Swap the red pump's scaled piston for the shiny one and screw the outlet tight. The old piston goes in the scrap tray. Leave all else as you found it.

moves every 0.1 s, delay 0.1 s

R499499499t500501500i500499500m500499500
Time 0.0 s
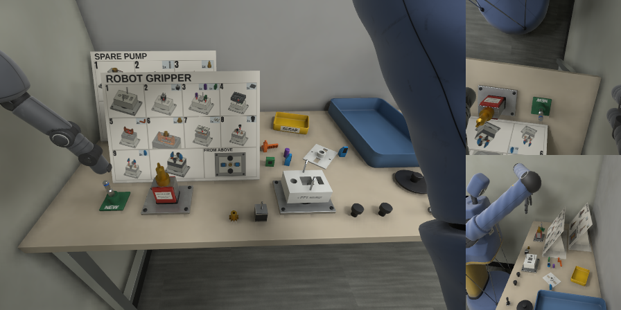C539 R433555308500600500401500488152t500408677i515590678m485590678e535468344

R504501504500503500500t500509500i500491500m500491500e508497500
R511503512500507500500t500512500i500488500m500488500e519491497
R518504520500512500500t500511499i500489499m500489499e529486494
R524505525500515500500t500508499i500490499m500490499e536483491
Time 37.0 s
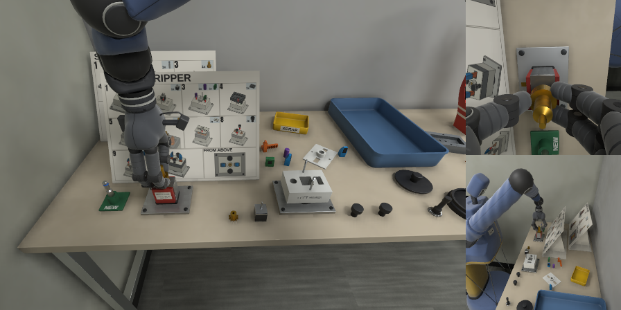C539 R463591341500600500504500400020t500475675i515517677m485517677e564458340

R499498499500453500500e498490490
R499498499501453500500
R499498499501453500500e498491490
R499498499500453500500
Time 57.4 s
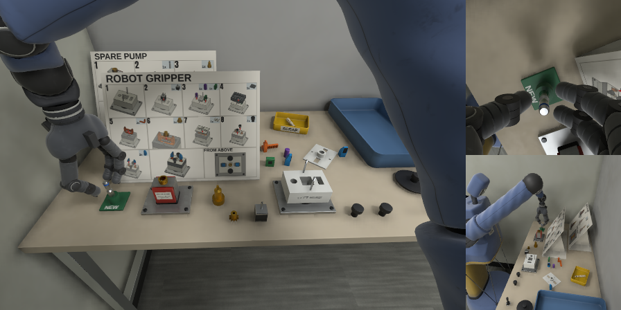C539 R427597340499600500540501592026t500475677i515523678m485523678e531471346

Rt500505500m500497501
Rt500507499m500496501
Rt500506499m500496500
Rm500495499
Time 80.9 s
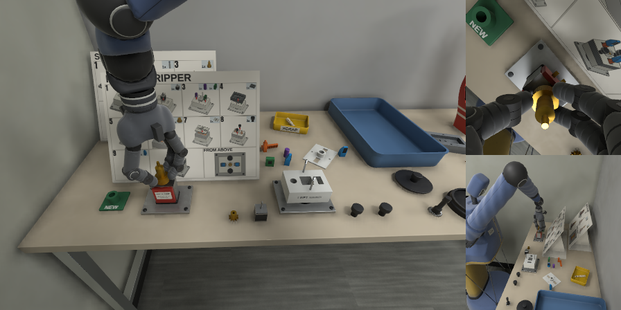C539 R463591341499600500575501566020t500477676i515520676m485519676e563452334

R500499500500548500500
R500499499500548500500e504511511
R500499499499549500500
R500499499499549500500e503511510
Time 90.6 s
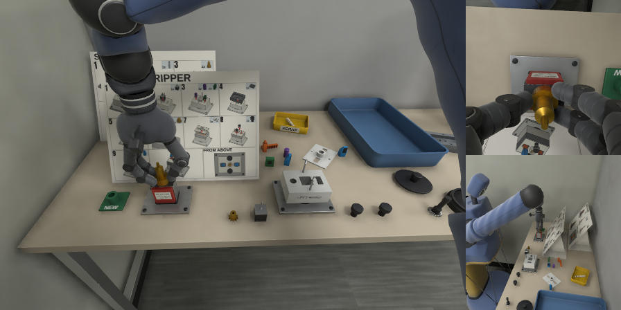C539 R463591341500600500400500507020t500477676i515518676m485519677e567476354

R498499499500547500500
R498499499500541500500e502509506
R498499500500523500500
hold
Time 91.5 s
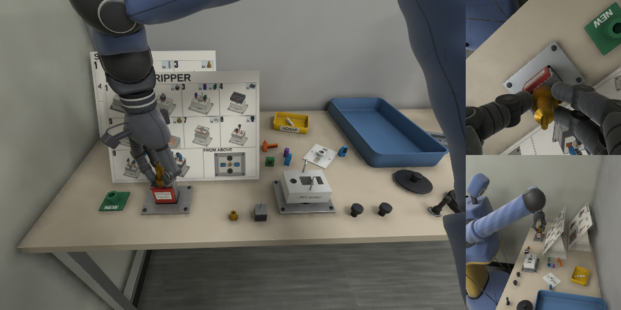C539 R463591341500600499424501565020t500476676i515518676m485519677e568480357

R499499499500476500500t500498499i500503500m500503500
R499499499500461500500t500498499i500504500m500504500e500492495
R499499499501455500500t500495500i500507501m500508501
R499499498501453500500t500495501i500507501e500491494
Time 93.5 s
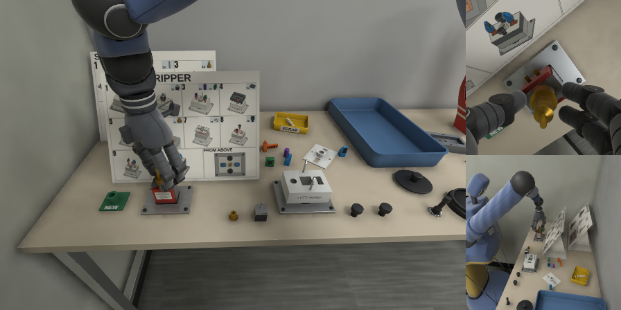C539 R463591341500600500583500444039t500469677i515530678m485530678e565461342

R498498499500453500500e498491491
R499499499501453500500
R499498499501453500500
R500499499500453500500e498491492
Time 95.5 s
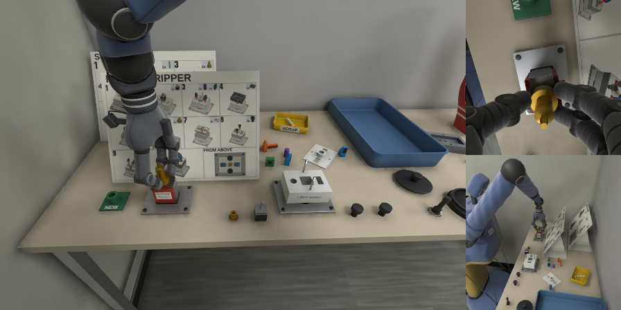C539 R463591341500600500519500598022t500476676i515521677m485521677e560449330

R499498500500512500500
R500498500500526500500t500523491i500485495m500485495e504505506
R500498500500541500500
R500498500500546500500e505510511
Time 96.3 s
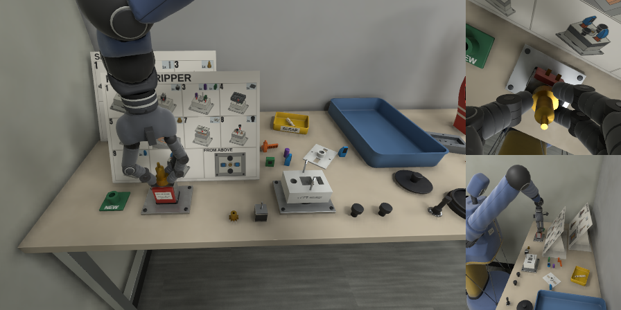C539 R463591341499600500594501535020t500477676i515519677m485520677e564455336

R500498498500548499500
R500499498500548500500e504511510
R500499498500547500500
R500498498500547500500e503510510
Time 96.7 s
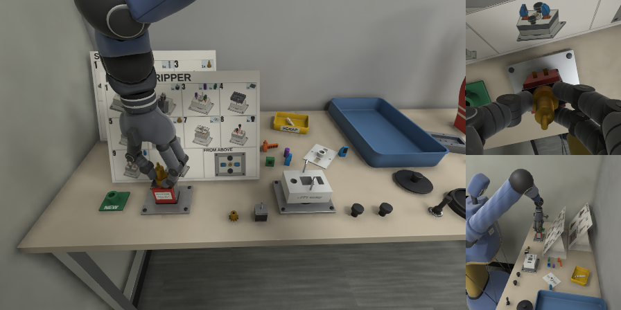C539 R463591341499600501594501465020t500477676i515519677m485520677e565459340

R500499498499547500500
R500499497499547500500e502510509
R499499497500548500500
R499498497500547499500
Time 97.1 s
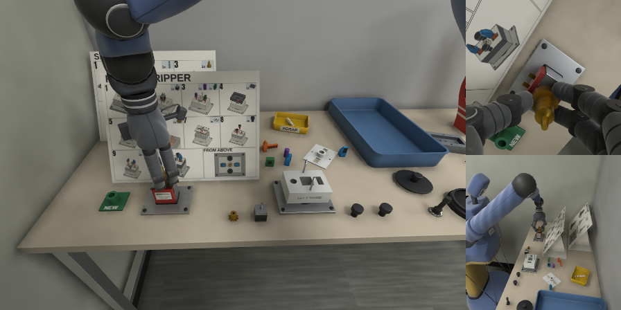C539 R463592341499600500547501412020t500477676i515519677m485520677e566463344

R499498497499547500500e501511509
R499499497500547500500
R498498497500547500500
R498499498499547500500e501511508
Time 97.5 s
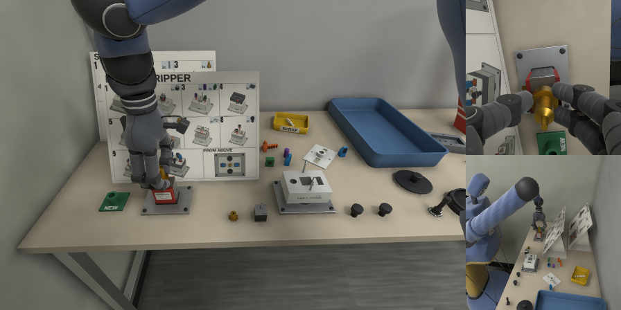C539 R463592341500600501477501403020t500477676i515519677m485520677e566467348

R498499498499546500500
R498498498500547500500
R497499498500548500500e501511508
R497499498500547500500
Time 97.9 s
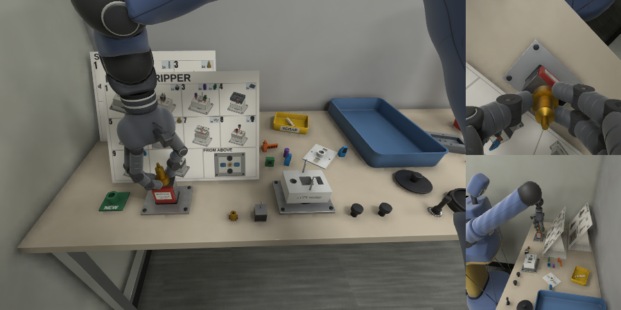C539 R463592341500600500414500449020t500477676i515519677m485520677e567473352

R497498498500546500500
R497498499499547500500e502511508
R497499499499548500500
R498498499500547500500e502510507
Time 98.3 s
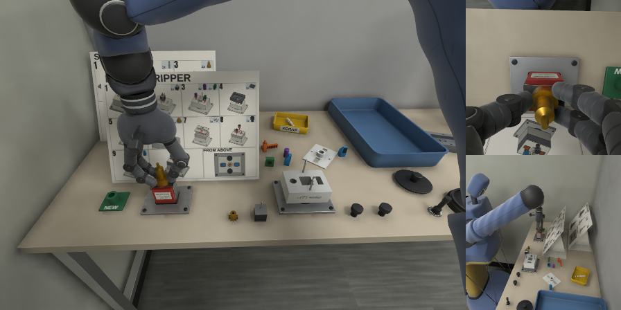C539 R463592341501600499402501518020t500477676i515519677m485520677e567477355

R498498499500547500500
R498499499500539500500t500523490i500487495m500485494
R498498500500520500500
hold
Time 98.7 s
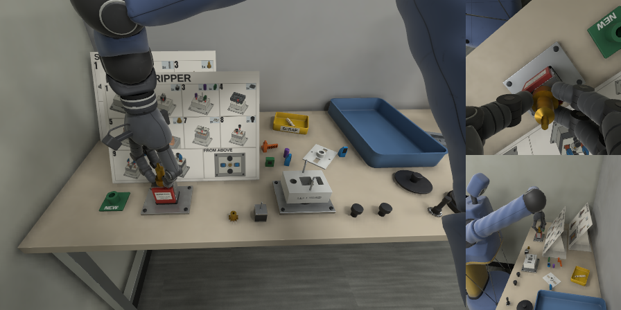C539 R463592340500600499423501564019t500477676i515519677m485520677e568481357

hold
Rt500519492i500490496m500487495e501498498
R498498500501499500500t500507498i500496499m500495499
R498498500501496500500t500499500i500501500m500501500
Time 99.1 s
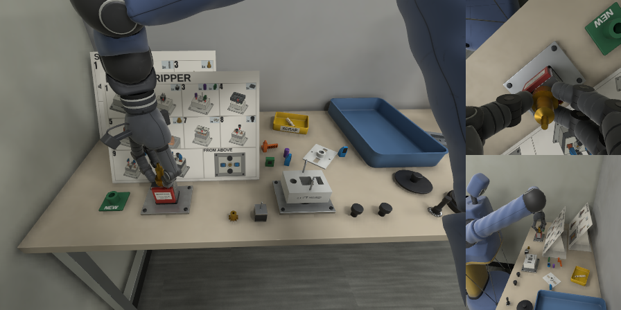C539 R463591340500600499424501565020t500477676i515519677m485520677e568480357

R498499500500491500500t500498500i500502500m500502500
R499499499500476500500t500498500i500503500m500504500
R499499499500460500500t500498499i500504500m500505500e501493495
R499499499500453500500t500495499i500508500m500508500
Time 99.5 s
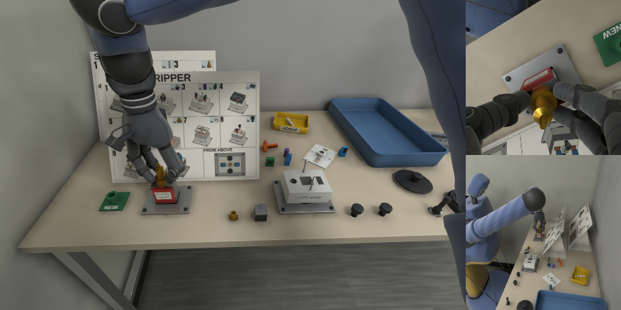C539 R463591340500600499409501542026t500473677i515521677m485522677e568479356

R499498499501452500500t500494500i500508501m500506501
R499499499501452500500t500497501e500490494
R500499499500452500500m500502501
R499499498500453500500e500491494
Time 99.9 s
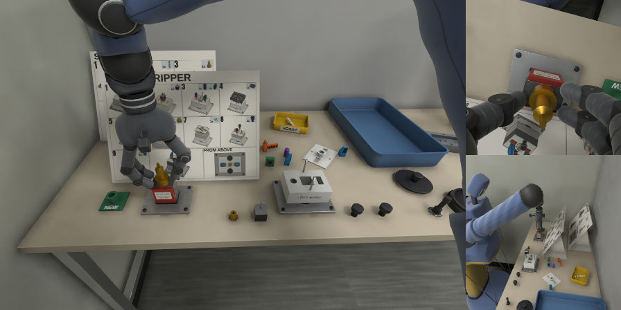C539 R463591341500600500405500470039t500468677i515529678m485529678e567475353

R500499499501452500500m500501500
R499499499501452500500e499491493
R499499499500452500500
R499499499500453500500e499491493
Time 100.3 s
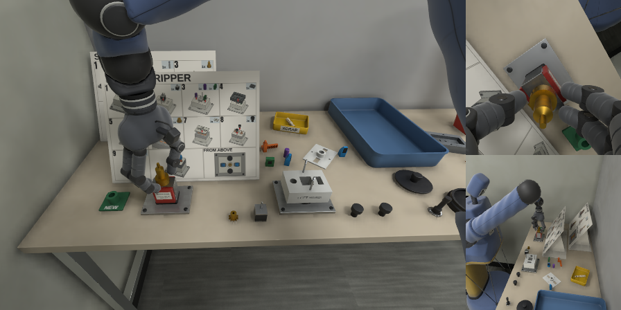C539 R463592341500600500450500414039t500469677i515529678m485530678e567470350

R499499499501453500500
R499498498501452500500t500500499
R500499499500452500500e500491492
R500499500500452500500
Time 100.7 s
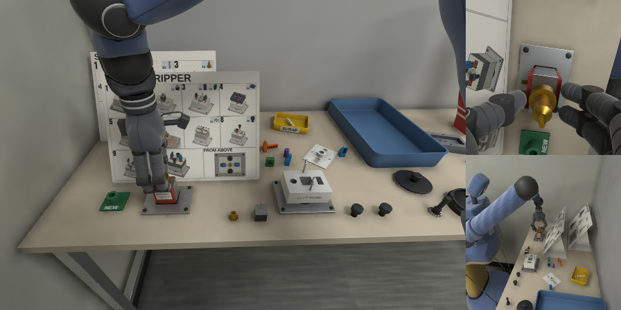C539 R463592340500600500521500402039t500469677i515529678m485530678e566466347

R499499499501452500500
R499498499501453500500e499491492
R499498499500453500500
R499499499500453500500e499492492
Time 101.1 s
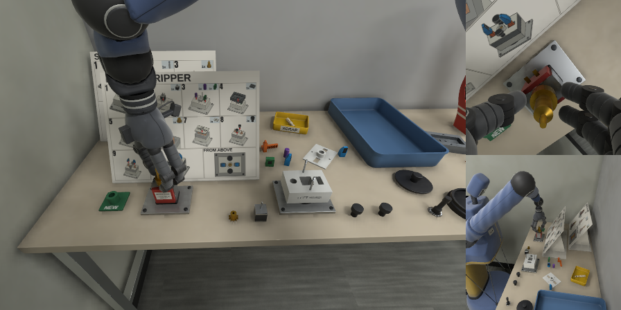C539 R463591341500600500586500449039t500469676i515529678m485530678e565461342

R499499499501452500500
R499499499501452500500e498491491
R500499499500452500500
R499498499500453500500e498491492
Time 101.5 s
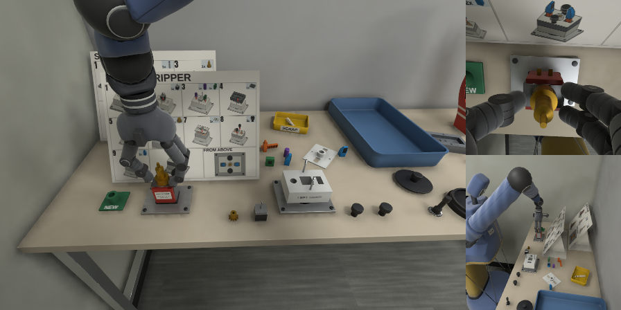C539 R463591341500600500598500521039t500469676i515529678m485530678e564456338

R499499499500453500500
R499499499500452500500e496491491
R500499499500452500500
R500499499501452500500
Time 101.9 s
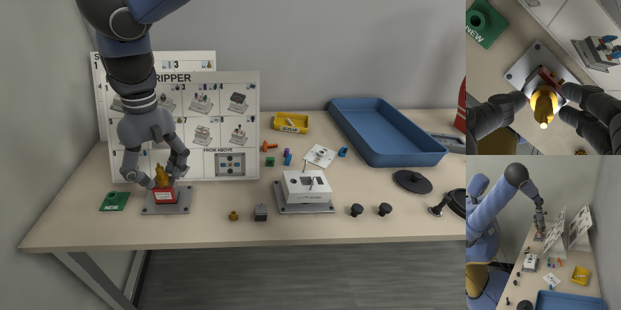C539 R463591341500600500566501575039t500469676i515530678m485530678e562453334

R499499499501452500500e495491489
R499499499500462500500
R499499499500481500500
hold
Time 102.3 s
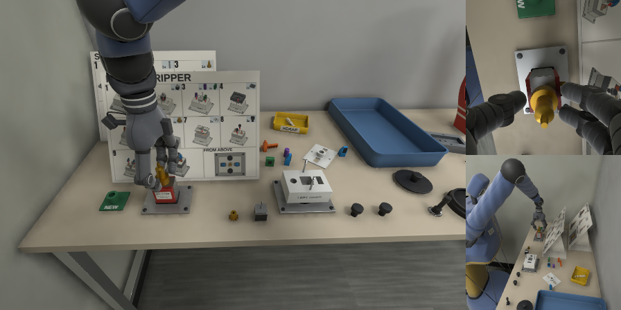C539 R463591341500600500510500600039t500469676i515530678m485530678e560449330

hold
hold
Rt500507500i500492500m500492500
R499499499500501500500t500511500i500488500m500488500
Rt500511500i500488500m500488500
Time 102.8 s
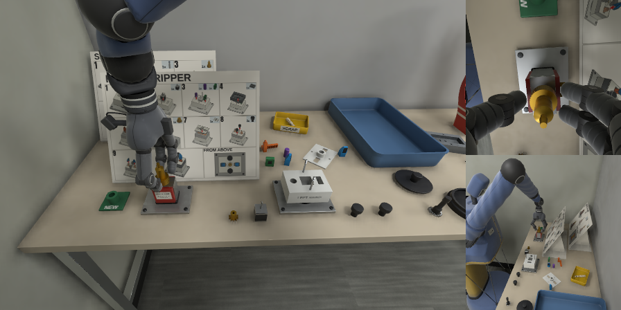C539 R463591341500600500509500600036t500470676i515528678m485529678e560448329

R499499499500501500500t500501499i500499499m500499499
Rt500510496i500495497m500495497
R500499500500502500500t500520491i500487494m500487494
R500499500500506500500t500526488i500482492m500481492
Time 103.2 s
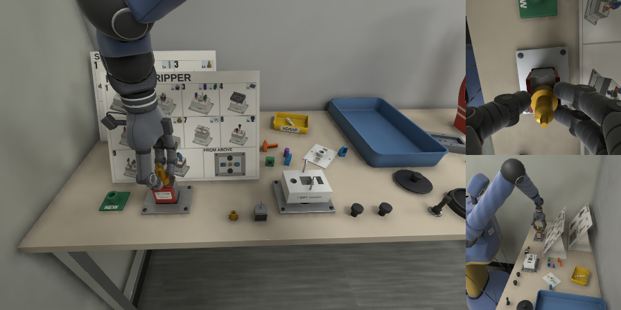C539 R463591341500600499510501599022t500476676i515520677m485521677e560449330

R499498500500512500500m500483493
R500498500500527500500t500527488i500482493m500481493e502504505
R500498500500541500500i500483494
R500498499500547500500
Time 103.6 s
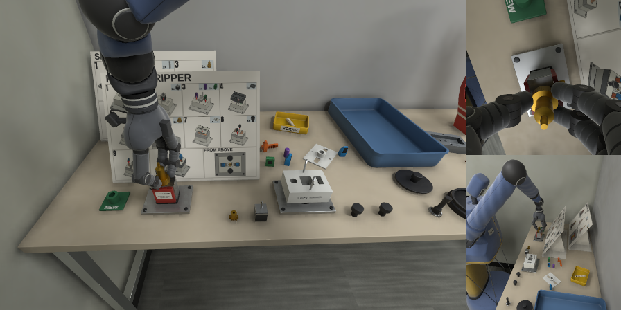C539 R463592341499600499540501592019t500477675i515518676m485519677e562451332

R500498499500548500500e505511511
R500498499500548499500
R500498499500549499500e504510511
R500498499500548500500
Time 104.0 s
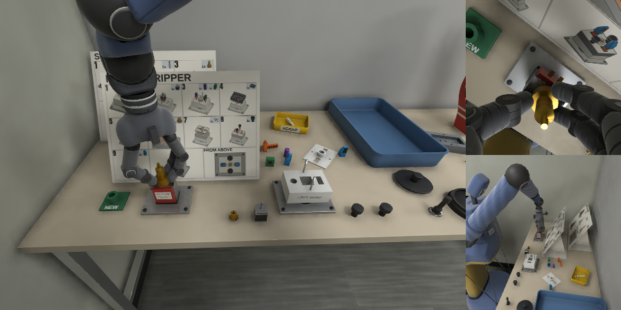C539 R463591341499600500587500550019t500477675i515518677m485519677e563454336

R500498498500548500500e505511511
R500498498499549500500
R500498498500548500500e504510510
R500498498500547500500
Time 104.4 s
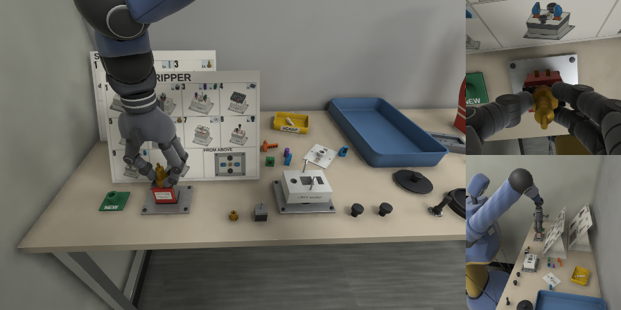C539 R463591341500600500598500478019t500477675i515518677m485519677e565459340

R499498497500548500500e502510509
R499498497500548500500
R499498497499548500500e502510509
R499498497499548500500
